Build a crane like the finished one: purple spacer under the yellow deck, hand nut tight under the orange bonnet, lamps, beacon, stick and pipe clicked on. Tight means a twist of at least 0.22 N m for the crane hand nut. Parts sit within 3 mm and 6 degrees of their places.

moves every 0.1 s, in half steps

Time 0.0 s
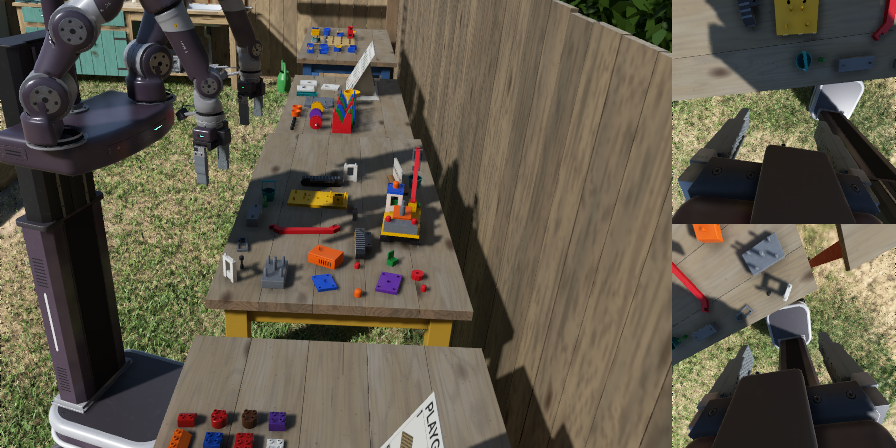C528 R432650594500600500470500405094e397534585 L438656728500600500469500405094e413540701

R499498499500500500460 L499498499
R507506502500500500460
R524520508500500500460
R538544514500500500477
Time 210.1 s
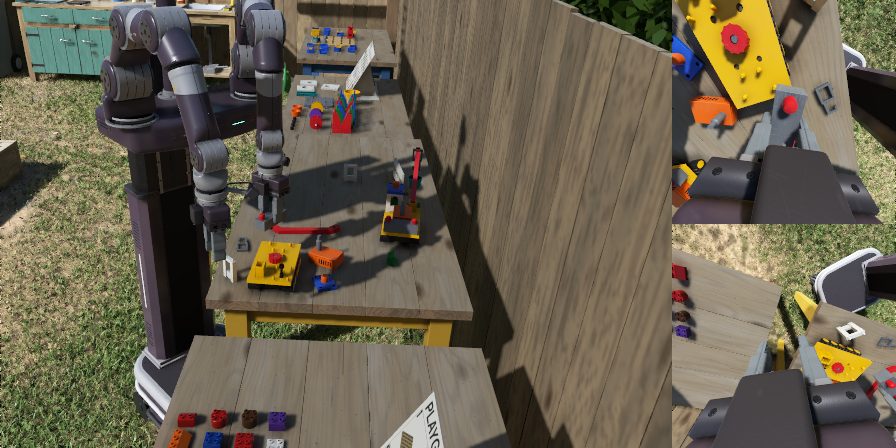C528 R443673536500600501453500588041e418558567 L464693621500600500416500554035e462566629

hold
hold
hold
hold
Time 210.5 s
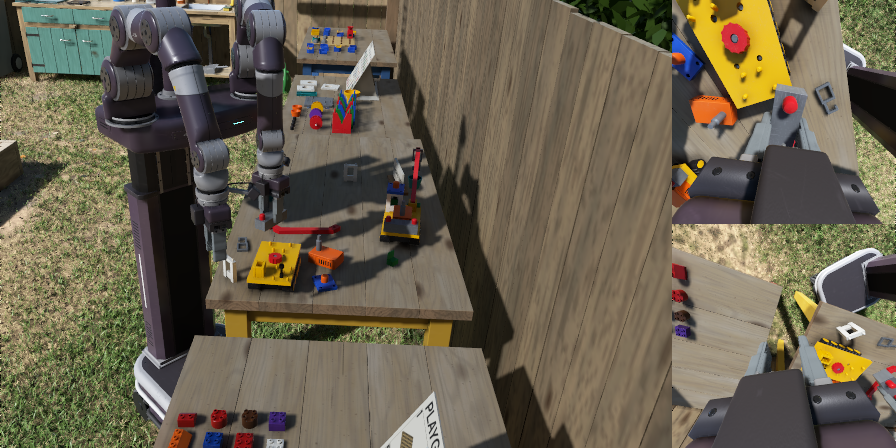C528 R443673536500600501452499588041e418558567 L465693621500600500416500554035e462566629

hold
L500478503500502500500e495482515
L501460499500508500500e492468527
L509464489500528500500e497476523
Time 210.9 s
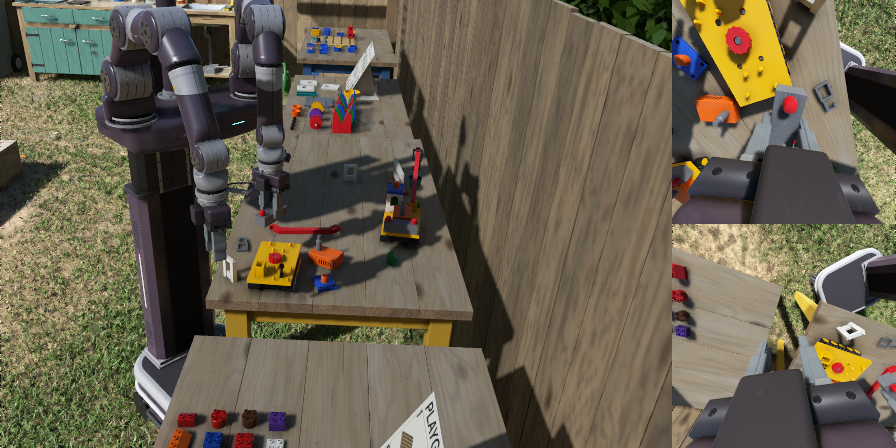C528 R443673536500600501452499588041e418558567 L465688621500600500418500557035e461562633

Re501502499 L515480481500548500500e502490511
L518496472500560500500
L521506469500568500500
L521514472500570500500
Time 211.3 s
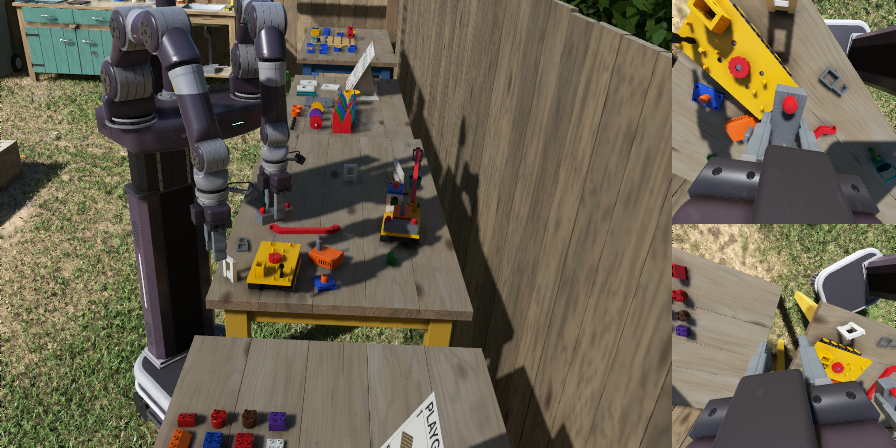C528 R443673536500600500452500588041e418558567 L469687615499600500449499586035e463562633

L518518475499570499500
L512526483499566499500
L507534490499558499500
L504536493499538499500
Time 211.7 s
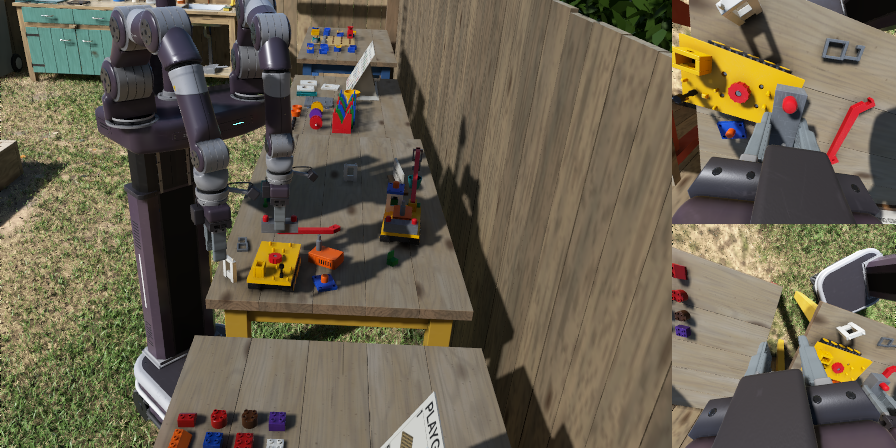C528 R443673536500600500452500588041e418558567 L472693611500600501497499600035e465569629

L503530497499520499500
L500516500
L499504501499502501500
hold
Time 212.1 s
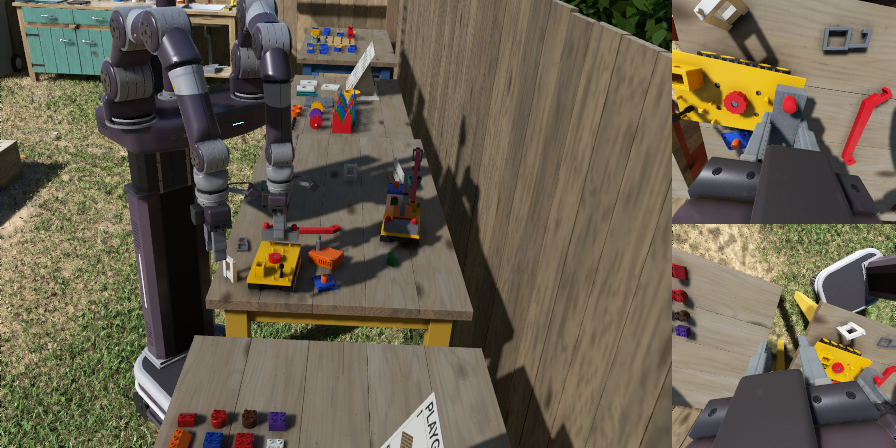C528 R443673536500600501452499588041e418558567 L472698610500600500506500600035e466573627

hold
hold
hold
hold
L500506506
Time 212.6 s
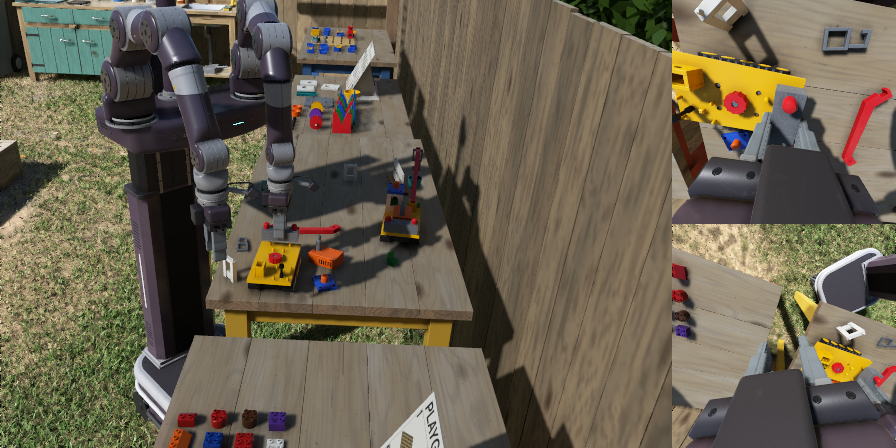C528 R443673536500600501452499588041e418558567 L472698610500600500506500600035e466573627

L497512508500502500500
L498514507
L498510504
L500504503
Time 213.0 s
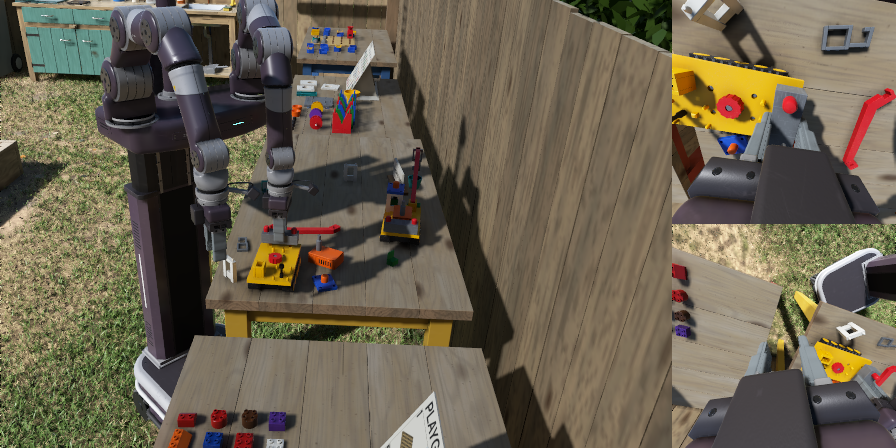C528 R443673536500600501452499588041e418558567 L472701611500600500507500600035e467576627

hold
hold
L499498501
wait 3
L499502501
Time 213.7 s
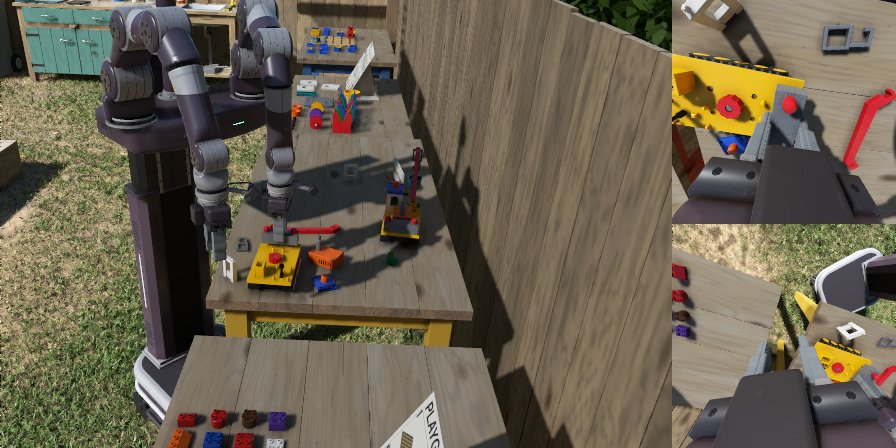C528 R443673536500600501452499588041e418558567 L472701611500600500507500600035e467576626

L499506501500502500500
L499506501
L499506501
hold
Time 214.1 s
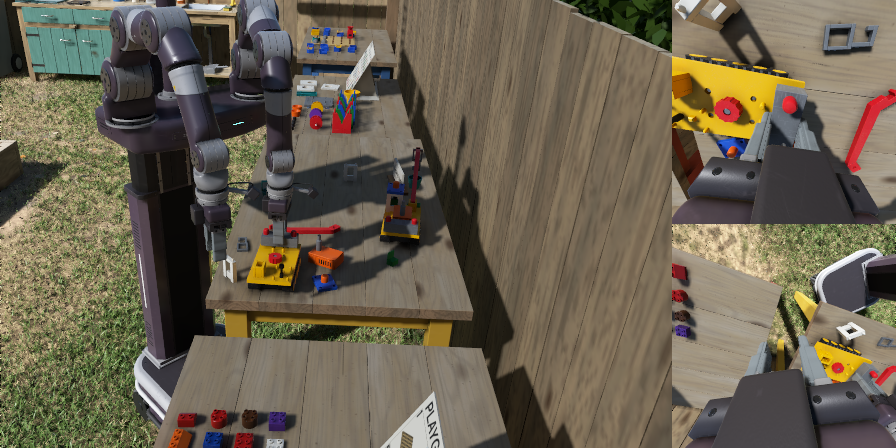C528 R443673536500600501452499588041e418558567 L472703611500600500508500600035e467578626

L500500503
hold
hold
L499504501
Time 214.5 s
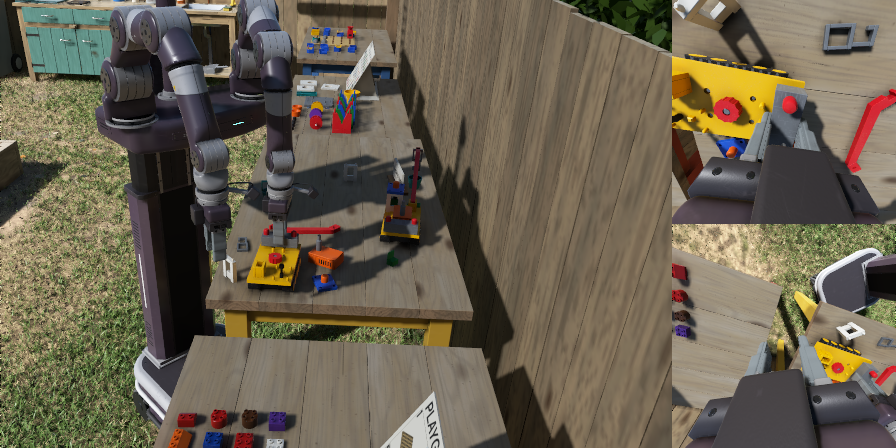C528 R443673536500600501452499588041e418558567 L472703611500600500508500600035e467578626

L499510501
hold
L500500503500500500510
L500500503500500500508
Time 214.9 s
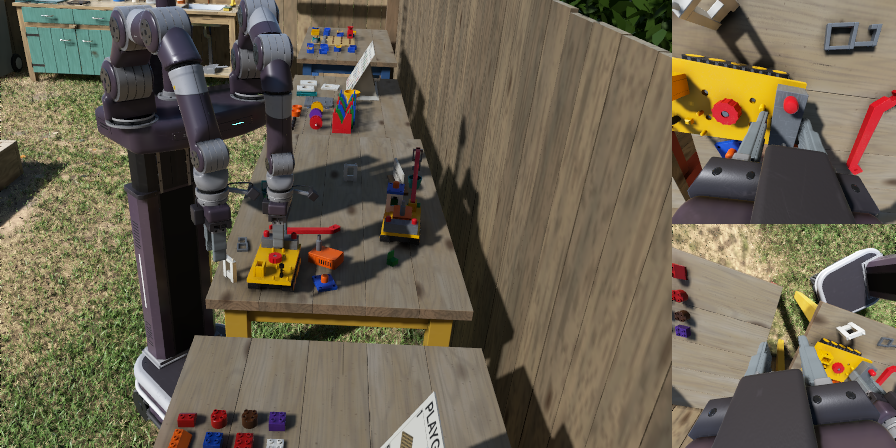C528 R443673536500600501452499588041e418558567 L472705611500600500508500600045e467579625

hold
hold
L499496501
L499488501
L499478501
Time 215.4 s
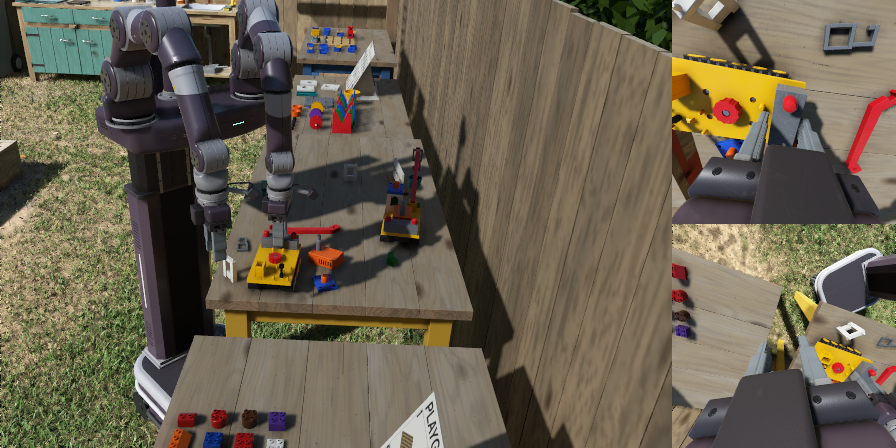C528 R443673536500600501452499588041e418558567 L472703611500600500508500600043e467578626

L500468503
L500464503
L499466501
L499472501
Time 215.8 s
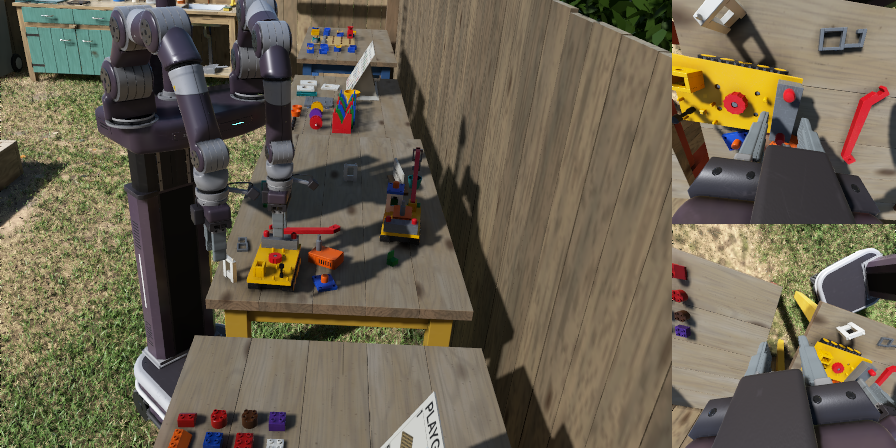C528 R443673536500600501452499588041e418558567 L472696611500600500508500600043e466572628

L500484503
L501494501
hold
hold
hold
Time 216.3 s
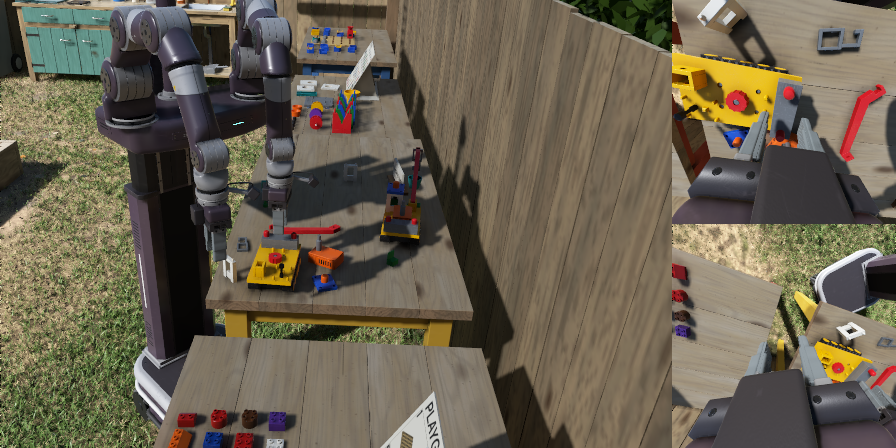C528 R443673536500600501452499588041e418558567 L472695611500600500508500600043e466570628

L506492503500484500531
L513486502500468500500
L521488502500454500500
L528490504500444500500
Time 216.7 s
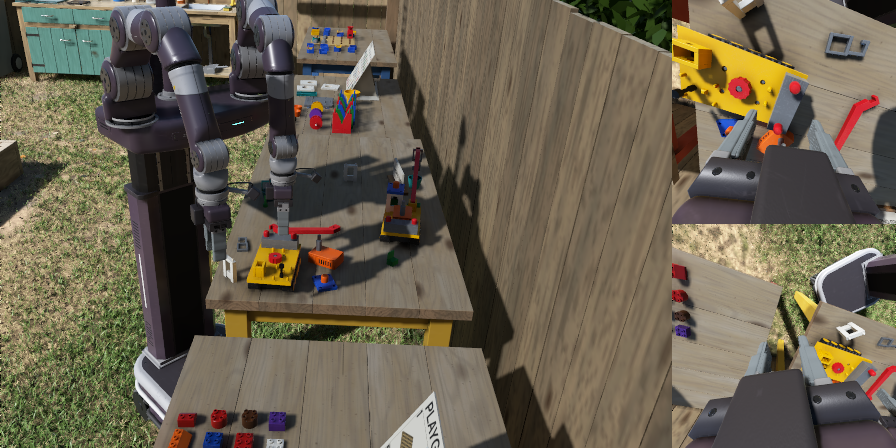C528 R443673536500600501452499588041e418558567 L475693611500600500486500599074e468569629

L531492504500436500500
L530494502500432500500
L528496504500432500500
L527498505501432499500
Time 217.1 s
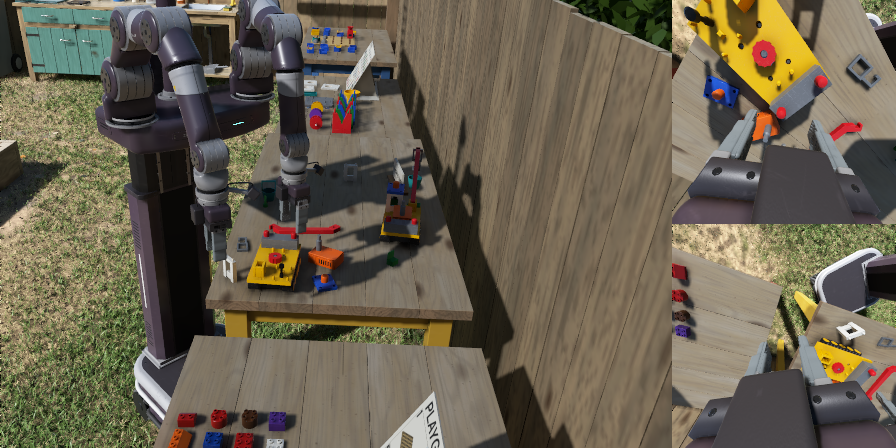C528 R443673536500600501452499588041e418558567 L481692611499600500440500580074e472568631

L525498504501432499500
L525498504499432499500
L525500504499432499500
L525500504500432500500
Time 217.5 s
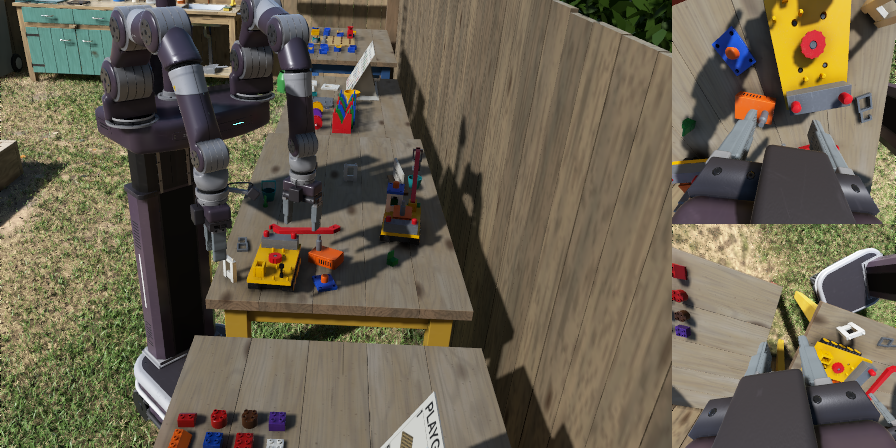C528 R443673536500600501452499588041e418558567 L487692612500600500408500538074e476569631

Re503502497 L525498504500432500500e512506510
L524500502500432500500
L523500503500432500500
L525500504500432500500
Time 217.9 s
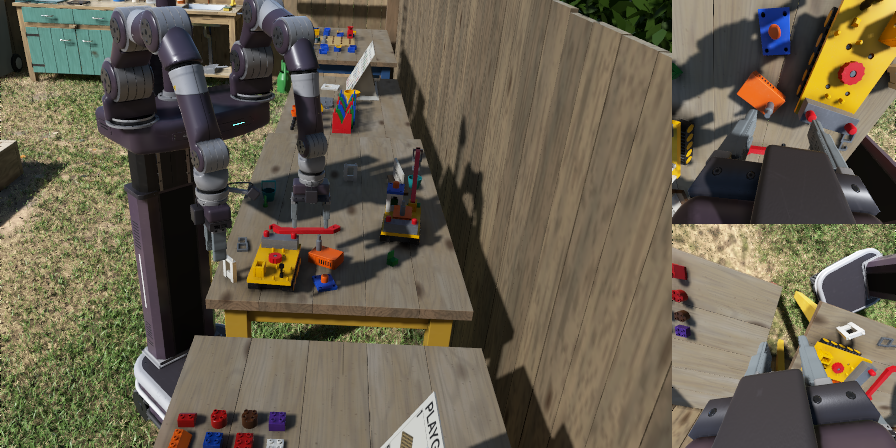C528 R443673536500600501452499588041e418558567 L493692612500600500401500486074e479570633

L525502504501432499500
L527502502500432497500
L528504504499432499500
L530506505500432500500
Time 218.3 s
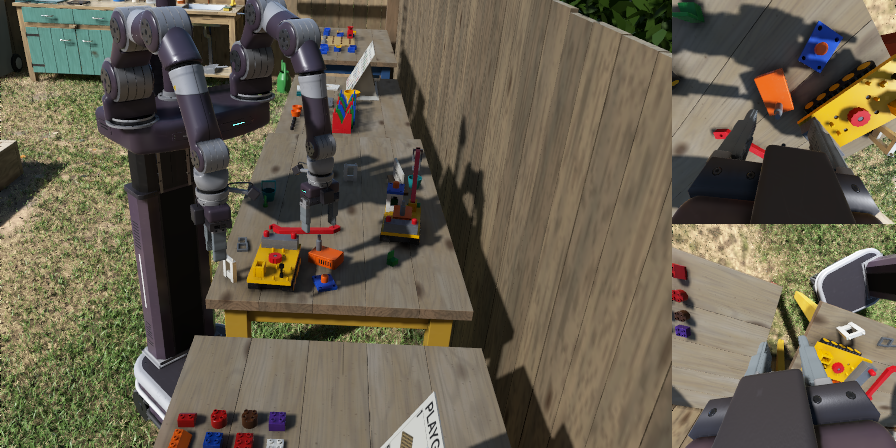C528 R443673536500600501452499588041e418558567 L499693613500600500421500438074e483571634

L528510504500438500500
L524516502499444499500
L516522502499462499500
L506526503500482500500
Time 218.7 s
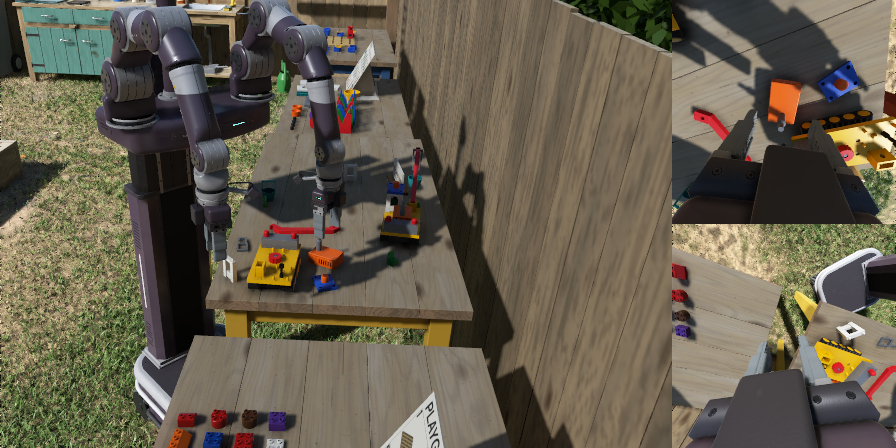C528 R443673536500600501452500588041e418558567 L504697613500600500452500412074e486576634

L501516501500492500500
L499504501
hold
hold
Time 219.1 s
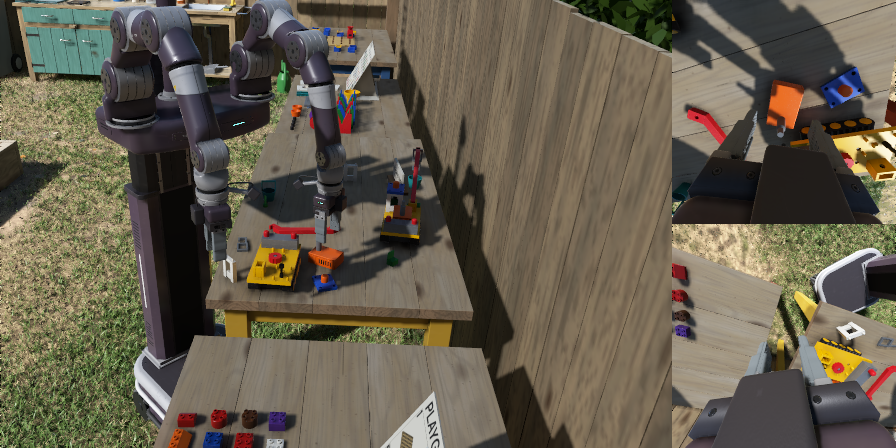C528 R443673536500600501452499588041e418558567 L505699613500600500455500411074e487578634

hold
hold
hold
L499516501500502500500
L497536503500504500500
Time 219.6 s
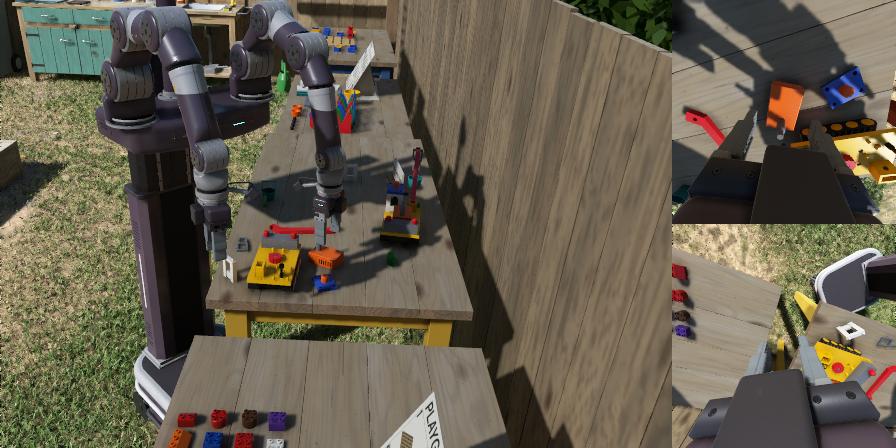C528 R443673536500600501452500588041e418558567 L504702613500600500454500411074e487579633

L497548503
L499550501
L499548501
L499544501
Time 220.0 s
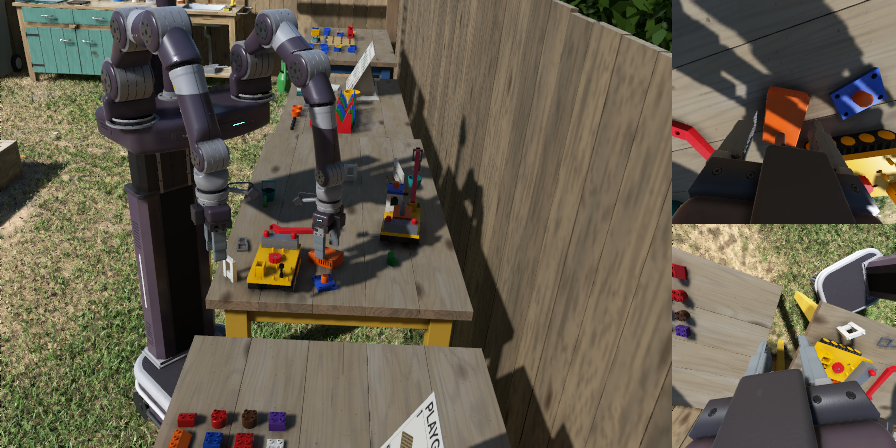C528 R443673536500600501452500588041e418558567 L504713613500600501454500411074e489589631

L499536501
L499526501
L499512501
hold
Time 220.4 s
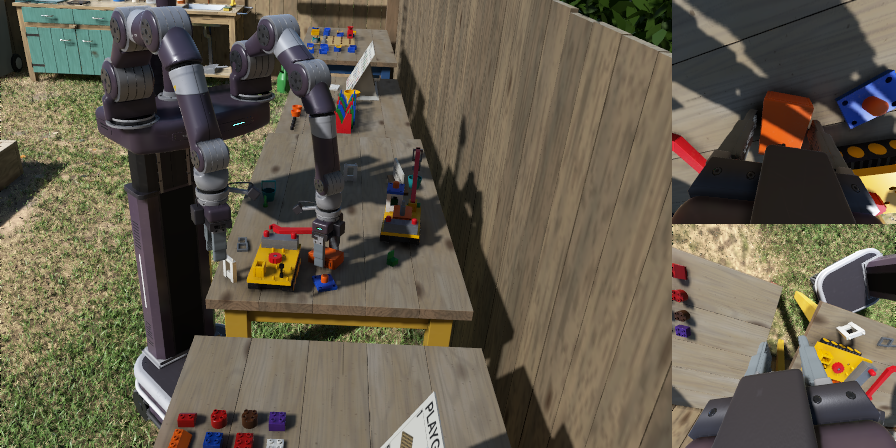C528 R443673536500600501452499588041e418558567 L504718613500600500454500411074e489595631

hold
L499498501499500501460
L499498501499500501460
L499498501500500500460
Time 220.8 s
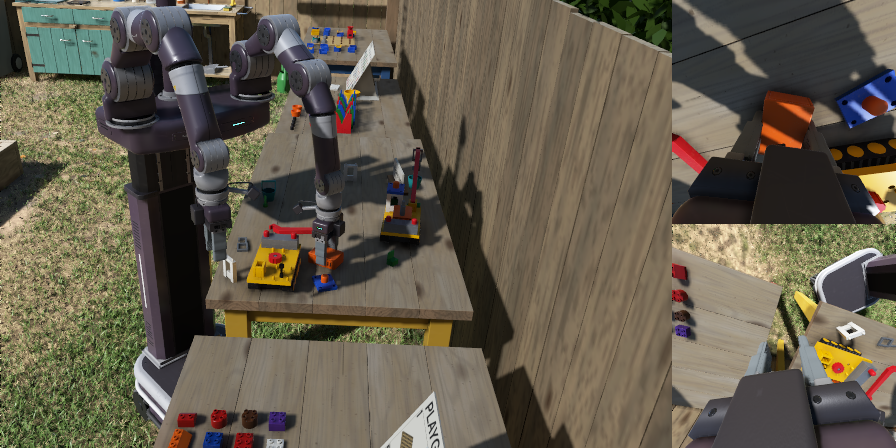C528 R443673536500600501452499588041e418558567 L504718613500600500454500411055e489595631

L499498501500500500490
L499498501499500499490
L500498503499500499490
hold
